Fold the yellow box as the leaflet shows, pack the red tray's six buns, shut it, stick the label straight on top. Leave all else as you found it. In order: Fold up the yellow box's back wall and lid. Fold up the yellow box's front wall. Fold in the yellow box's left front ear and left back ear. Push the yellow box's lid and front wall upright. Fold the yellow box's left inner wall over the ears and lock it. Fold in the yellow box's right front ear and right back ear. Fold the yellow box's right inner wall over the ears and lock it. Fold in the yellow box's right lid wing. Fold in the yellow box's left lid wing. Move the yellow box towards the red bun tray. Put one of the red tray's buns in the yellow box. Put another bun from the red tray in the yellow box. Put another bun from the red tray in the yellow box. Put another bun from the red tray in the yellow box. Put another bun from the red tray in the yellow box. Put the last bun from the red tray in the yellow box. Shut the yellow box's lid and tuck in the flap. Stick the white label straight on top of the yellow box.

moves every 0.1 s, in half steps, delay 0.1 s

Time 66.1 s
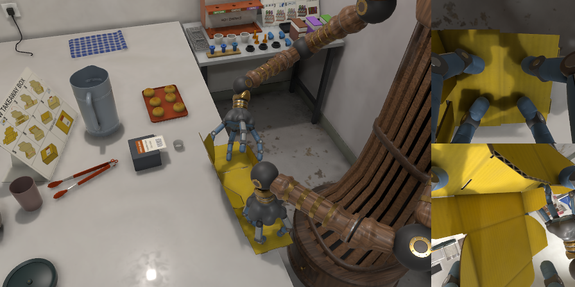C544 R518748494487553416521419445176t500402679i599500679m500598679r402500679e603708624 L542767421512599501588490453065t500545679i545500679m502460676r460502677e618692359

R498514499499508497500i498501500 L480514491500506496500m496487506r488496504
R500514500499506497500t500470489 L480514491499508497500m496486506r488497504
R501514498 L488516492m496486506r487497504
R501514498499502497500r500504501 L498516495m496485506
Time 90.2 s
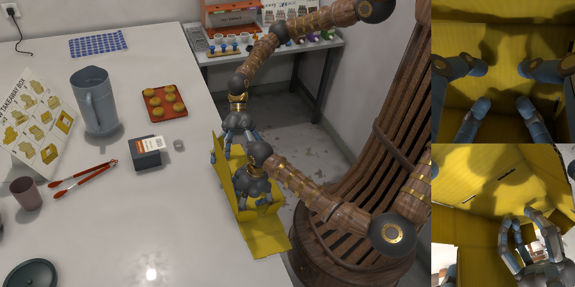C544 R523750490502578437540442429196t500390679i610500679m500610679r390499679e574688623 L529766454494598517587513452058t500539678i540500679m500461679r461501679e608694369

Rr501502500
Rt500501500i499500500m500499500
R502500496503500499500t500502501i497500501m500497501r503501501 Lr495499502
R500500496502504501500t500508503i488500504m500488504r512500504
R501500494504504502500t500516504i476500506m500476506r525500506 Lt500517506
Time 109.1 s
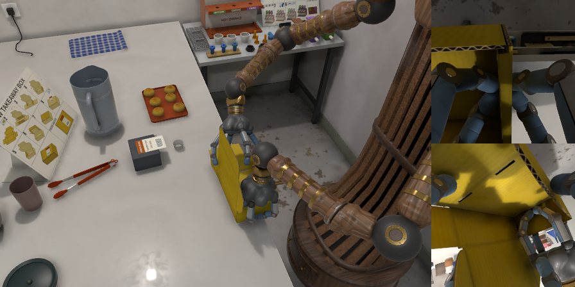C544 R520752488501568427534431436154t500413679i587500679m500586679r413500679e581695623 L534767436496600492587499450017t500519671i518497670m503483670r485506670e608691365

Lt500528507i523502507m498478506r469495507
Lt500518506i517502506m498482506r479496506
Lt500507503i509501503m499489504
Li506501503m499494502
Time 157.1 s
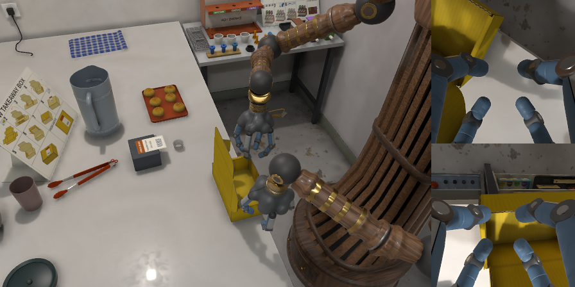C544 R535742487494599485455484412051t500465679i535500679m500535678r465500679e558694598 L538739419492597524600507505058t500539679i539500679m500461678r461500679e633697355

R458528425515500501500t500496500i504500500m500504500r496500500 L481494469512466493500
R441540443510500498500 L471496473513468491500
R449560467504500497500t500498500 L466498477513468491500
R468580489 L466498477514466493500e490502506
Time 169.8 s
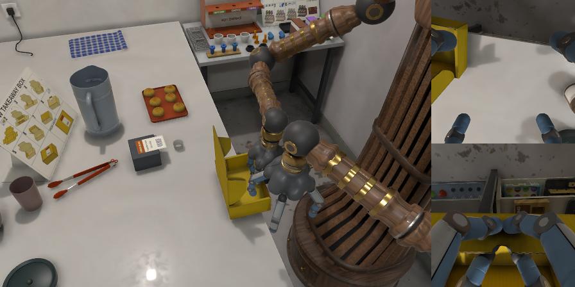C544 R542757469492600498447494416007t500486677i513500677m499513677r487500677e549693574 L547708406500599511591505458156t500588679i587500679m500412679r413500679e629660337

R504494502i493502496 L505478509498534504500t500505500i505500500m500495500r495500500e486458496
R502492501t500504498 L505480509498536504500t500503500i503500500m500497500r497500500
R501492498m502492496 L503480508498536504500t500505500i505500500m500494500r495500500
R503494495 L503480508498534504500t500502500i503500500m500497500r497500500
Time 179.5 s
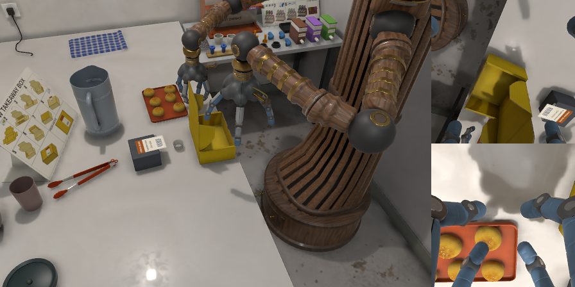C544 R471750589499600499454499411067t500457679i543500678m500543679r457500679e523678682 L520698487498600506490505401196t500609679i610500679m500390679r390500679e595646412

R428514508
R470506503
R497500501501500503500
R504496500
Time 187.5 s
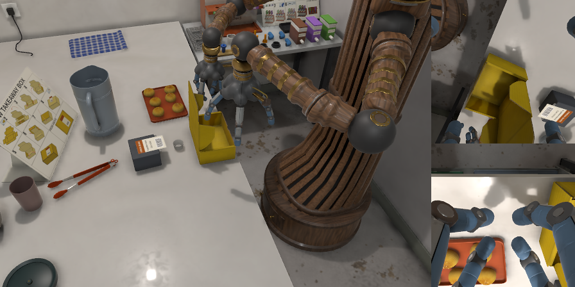C544 R492745586493600498450495414040t500471678i529500678m500530678r471500678e528682686 L520698487498600506490505401196t500609679i610500679m500390679r390500679e595646412

R430518511502498496500t500494501i506500501m500506501r494500501
R419522513501498494500t500495501i505500501m500505501r495500501
R419522513500498496500t500496500i504500500m500504500r496500500
R421520513501498498500t500495500i506500500m500505500r494500500e473484472
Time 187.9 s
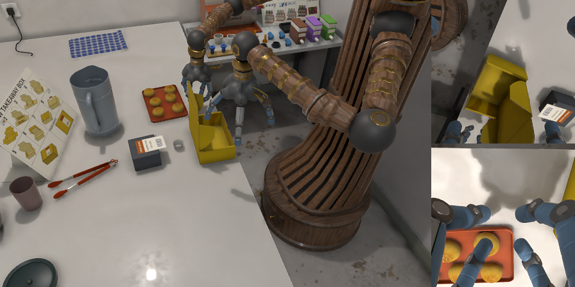C544 R476749588497600499451498413052t500464679i535500679m500536679r465500679e525681683 L520698487498600506490505401196t500609679i610500679m500390679r390500679e595646412

R421520513501500498500t500497500i503500500m500503500r497500500e471482468
R419520513501500498500t500494500i506500500m500506500r494500500e472486465
R429516511501498498500t500496500e475488464
R461508508i504500500
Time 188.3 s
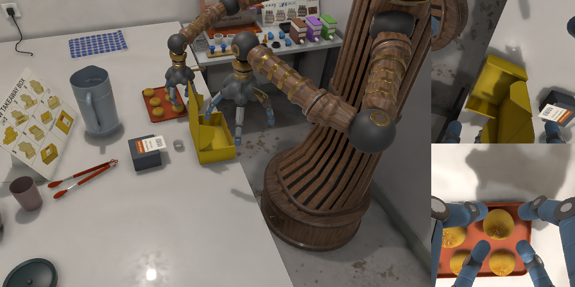C544 R458754590500600500451500413062t500459679i540500679m500540679r460500679e519677677 L520698487498600505490505401196t500609679i610500679m500390679r390500679e595646412

hold
hold
hold
hold
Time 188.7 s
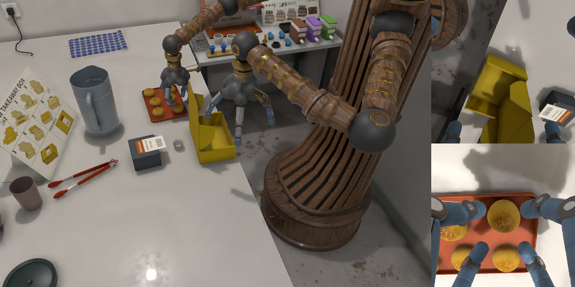C544 R455755591500600500452500412066t500457679i543500679m500543679r457500679e518676674 L520698487498600506490505401196t500609679i610500679m500390679r390500679e595646412

R498530499500496500500t500501500i499500500m500499500r501500500
R496558498500494500500t500503499i497500499m500497499r503500499
R495552497500496500500i496500499m500496499r504500499
R493530497t500501500i499500500m500499500r501500500
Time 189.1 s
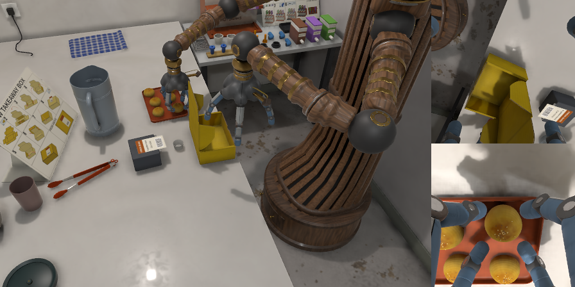C544 R454763590500600500454500411064t500458679i542500678m500541678r458500678e519679672 L520698487498600506490505401196t500609679i610500679m500390679r390500679e595646412

R496514498t500502500i498500500m500498500r502500500
R500506500t500499501i501500501m500501501r499500501
R501502503
hold
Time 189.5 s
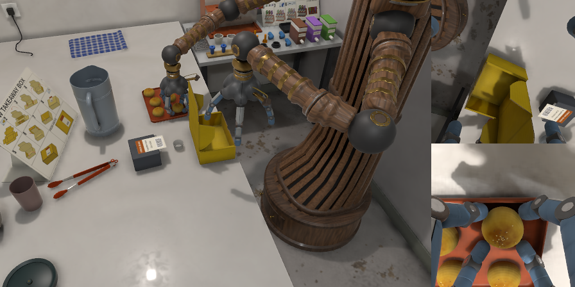C544 R453766590500600500454500411061t500460679i540500678m500540679r460500678e519681670 L520698487498600506490505401196t500609679i610500679m500390679r390500679e595646412

R502500501t500503500i498500500m500498500r502500500
Rt500509500i492499500m500492500r508500500
Rt500502499i498499499m500498499r502500499
Rt500503499i496500499m500496499r504500499
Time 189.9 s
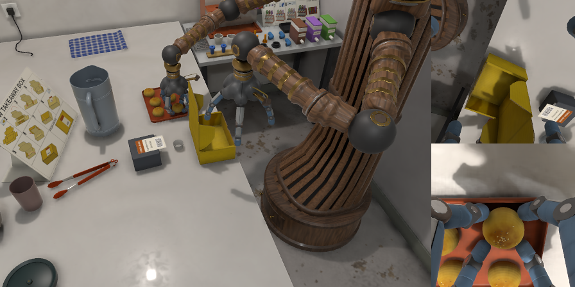C544 R453766590500600500454500411054t500464679i537500679m500537679r463500679e519681670 L520698487498600506490505401196t500609679i610500679m500390679r390500679e595646412

Rt500503499i496500499m500496499r504500499
hold
hold
hold
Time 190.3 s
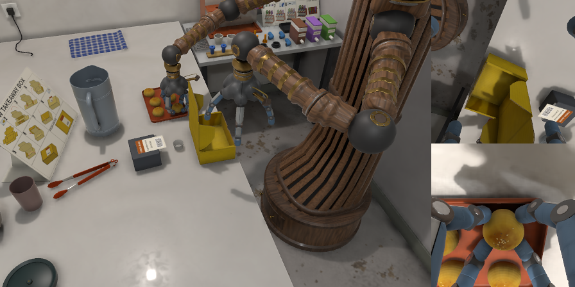C544 R453767590500600500454500411047t500467678i534500678m500533678r467500678e519681670 L520698487498600506490505401196t500609679i610500679m500390679r390500679e595646412

Ri498500500m500498500r502500500
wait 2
R502476501i498500499m500498499e492484503
R504452502
R517434501t500501500
R536432499499500502500m500499500
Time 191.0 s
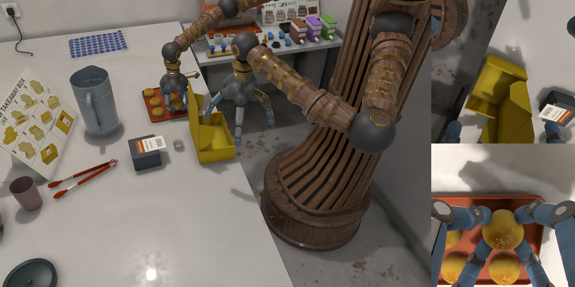C544 R453761590500600500454500411046t500467678i532500678m500532678r468500678e518678672 L520698487498600506490505401196t500609679i610500679m500390679r390500679e595646412

R563448497498502504500
R589468494498504504500e523508535
R601478492499504502500e527512533
R601478492499504502500t500501500e527516528
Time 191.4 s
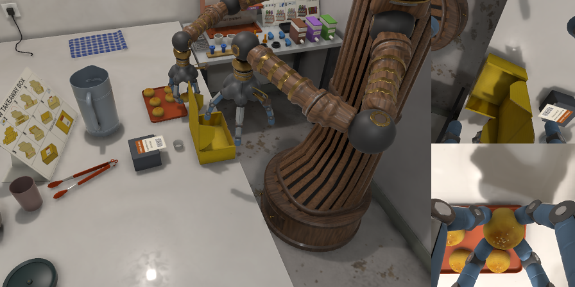C544 R466750589497600499453498412045t500467678i532500678m500532678r468500678e522678680 L520698487498600506490506401196t500609679i610500679m500390679r390500679e595646412

R603480493499504502500e526518524
R600480490499504502500e523518517
R590484474498504504500
R576488452500502504500
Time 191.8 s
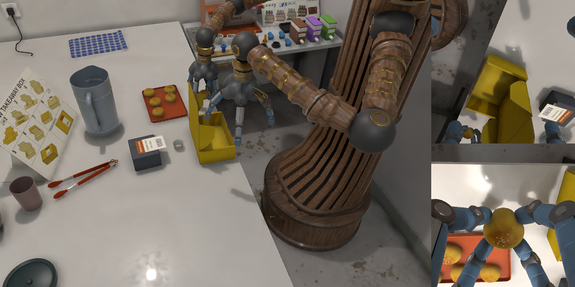C544 R488745588494600498450495413045t500467679i532500678m500532678r468500678e528681687 L520698487498600506490505401196t500609679i610500679m500390679r390500679e595646412

R562490430500502504500
R549494415498504504500
R537496407500504504500e462514416
R530496404e459506405
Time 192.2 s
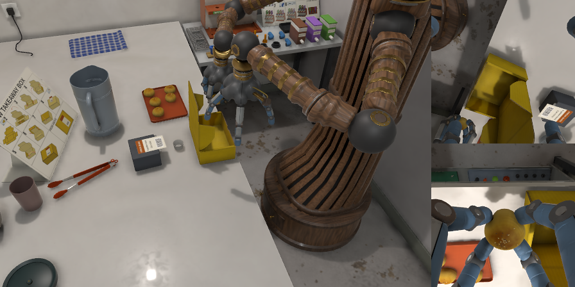C544 R502743573489599498448492415045t500467679i532500678m500532678r468500678e525686677 L520698487498600506490505401196t500609679i610500679m500390679r390500679e595646412

R522494402502500501500e460502397
R513496402502500501500e465500397
R493500408498500504500e474498410
R472504414491500505500e482496430
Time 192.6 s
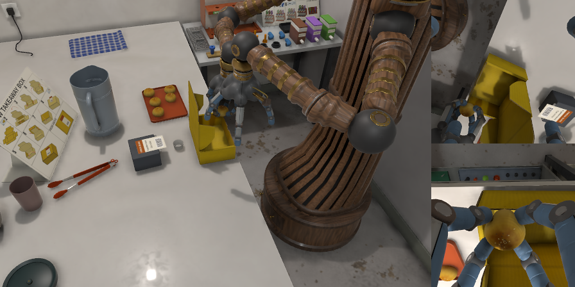C544 R507743552488599500447494415045t500467679i532500678m500531678r468500678e517687655 L520698486498600506490505401196t500609679i610500679m500390679r390500679e595646412

R456506420487498505500
R448506431486498507500
R465502461488500506500r501500500
R487498490
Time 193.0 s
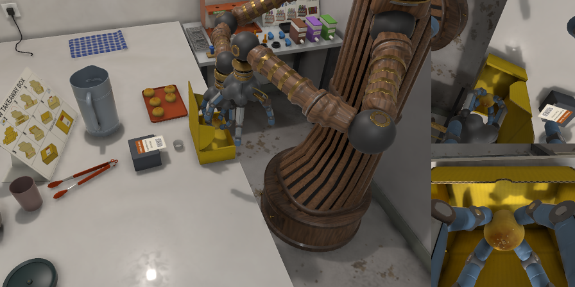C544 R498744533485599494448487415045t500467679i532500678m500531678r468500678e514686641 L520698486498600506490505401196t500609679i610500679m500390679r390500679e595645412

Rt500501500i498500500
hold
hold
R501500503m500498500r501500500
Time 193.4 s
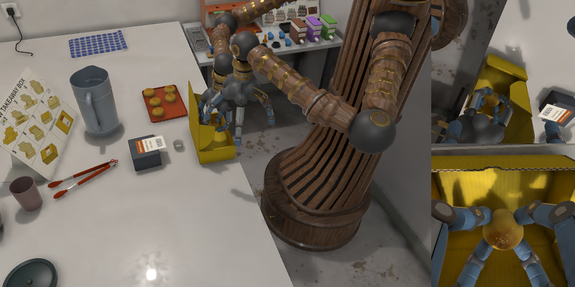C544 R497744531484598491448484416044t500468679i532500678m500531678r469500678e514686641 L520698487498600506490505401196t500609679i610500679m500390679r390500679e595645412

Rt500502500
R500500504
Rt500502499r502500499
Rt500502499i498500500m500498499
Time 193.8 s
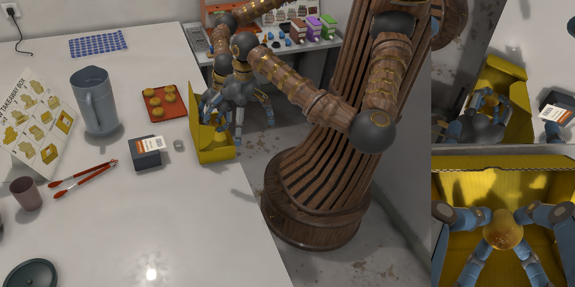C544 R497744531484598491448484416043t500469679i531500678m500531678r469500678e514686641 L520698486498600506490505401196t500609679i610500679m500390679r390500679e595646412

hold
Rr502500500
R499510493494500504500
R492534479486498511500
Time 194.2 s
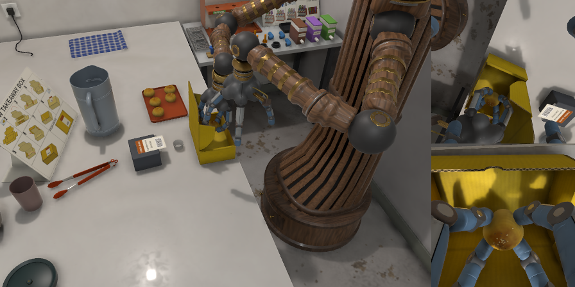C544 R497744531484598491448484416041t500469678i531500678m500530678r470500678e514686641 L520698486498600506490505401196t500609679i610500679m500390679r390500679e595646412

R488550470479498517500
R488552470478500518500e528536515
R490544475482500516500
R493536481486498511500
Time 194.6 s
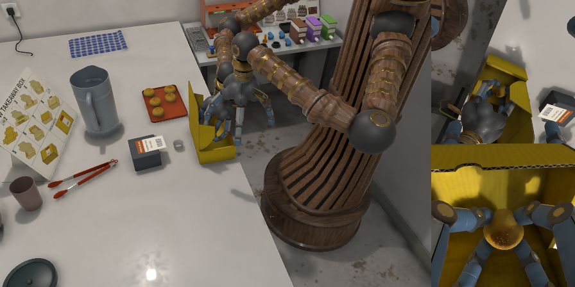C544 R494754525474594479451468419041t500470678i530500678m500530678r470500678e519693644 L520698486498600506490505401196t500609679i610500679m500390679r390500679e595645412

R497532483487498509500
R496528485489500510500
R497520492492500507500t500500499m500499500r500500499
R499508497t500496500i503500500m500504501r496500500
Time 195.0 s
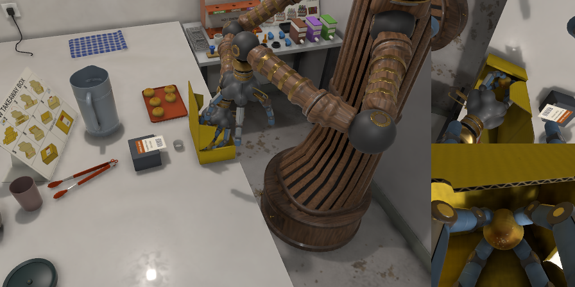C544 R492761520468590470454457422041t500470678i530500678m500530678r470500678e523699645 L520698486498600506490505401196t500609679i610500679m500390679r390500679e595645412

Rt500492501i508500501m500509501r491500501
R502500501498500499500t500491501i509500501m500510501r490500501
Ri508500500
Ri504500500
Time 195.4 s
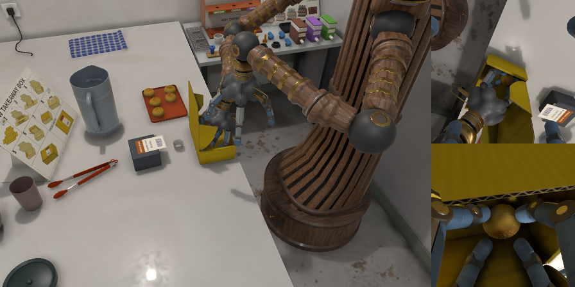C544 R491763519467589468455455423054t500463679i536500679m500537679r464500679e524700646 L520698486498600506490505401196t500609679i610500679m500390679r390500679e595645412

hold
Rt500496501r498500500
R505488509504500497500
R510468520510500494500r497501501
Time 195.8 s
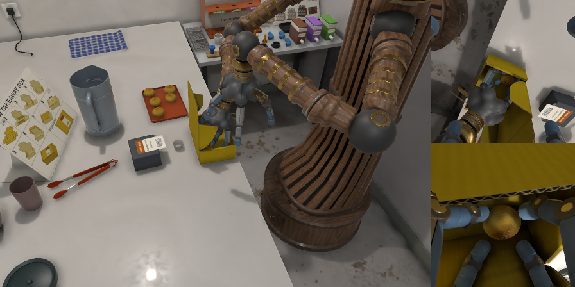C544 R492763519467589468455456423060t500461678i540500679m500540679r461500678e525700646 L520698486498600506490505401196t500609679i610500679m500390679r390500679e595645412

R513450528517500488500t500499500r499501500e467464491
R516442532518502484500t500501500e461454484
R517440535522502482500r501500500
R515436538525500481500
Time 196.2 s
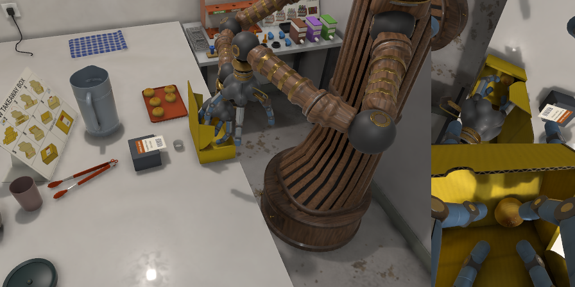C544 R495752526475595480451470419062t500459679i540500679m500540679r459500679e519694645 L520698486498600506490505401196t500609679i610500679m500390679r390500679e595646412

R527446550524500482500
R547468569521502488500
R553486585517502492500e504496539
R544492594512500494500e512500559
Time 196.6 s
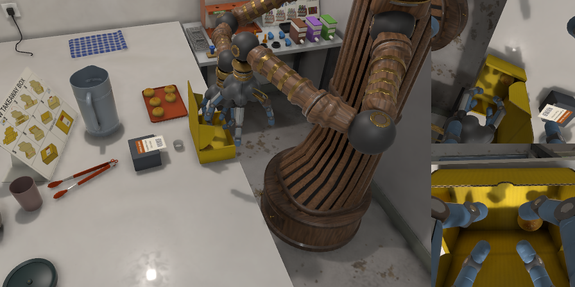C544 R502744539485599495448488415061t500460679i540500679m500540679r460500679e515687644 L520698486498600506490506401196t500609679i610500679m500390679r390500679e595646412

R525494598506500496500e520502576
R504498604502500496500e529500593
R487502607499500497500t500499500i501500500m500501500r499500500e536496601
R476504606498502495500e538492598
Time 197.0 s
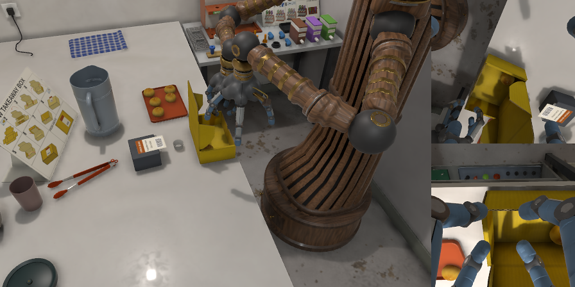C544 R506743560487599498448491415061t500460679i540500679m500540679r460500679e519688662 L520698486498600506490506401196t500609679i610500679m500390679r390500679e595646412

R469504603501502494500t500498500i503500500m500502500r497500500e536488588
R460504598502500492500e533482575
R450506587502500492500t500498500m500502500e525480558
R433510572503500495500e512480536
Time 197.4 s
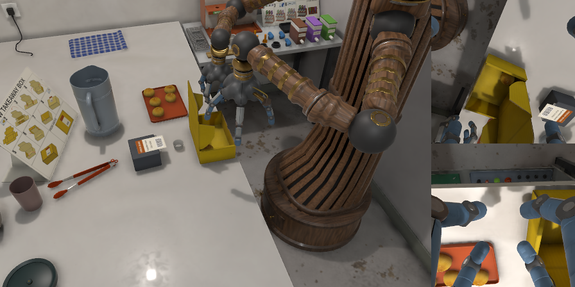C544 R498744582492600497447494415065t500458679i543500679m500542679r458500679e528685683 L520698487498600506490505401196t500609679i610500679m500390679r390500679e595646412

R419512559502500496500e499480517
R411514548502500496500e489480504
R406516544502500496500e483480494
R407516542e479480488
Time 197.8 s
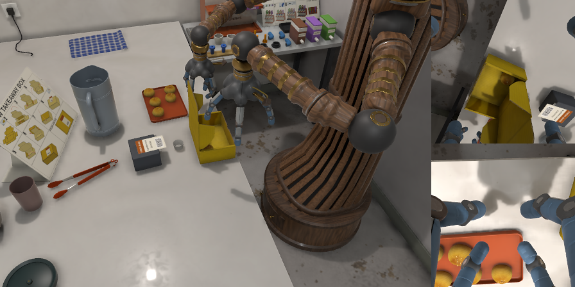C544 R479747595496600499447497415067t500457679i543500679m500543679r457500679e529681689 L520698487498600506490505401196t500609679i610500679m500390679r390500679e595646412

R409514543501500498500
R407514542
R407514542501502498500
R407516542
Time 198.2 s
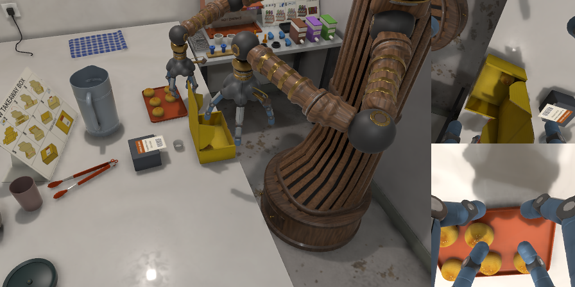C544 R458751604499600499447499415067t500457679i543500679m500543679r457500679e525677686 L520698487498600505490505401196t500609679i610500679m500390679r390500679e595646412

R430512531502500501500e473482472
R468504516
R496498505501500503500
R504498500
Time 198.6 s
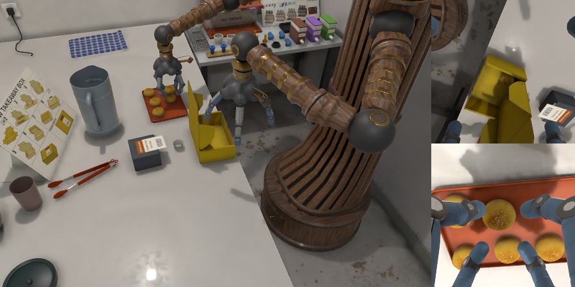C544 R445753609501600500447500415067t500457679i543500679m500543679r457500679e520673682 L520698487498600506490505401196t500609679i610500679m500390679r390500679e595645412

hold
hold
hold
R502498496
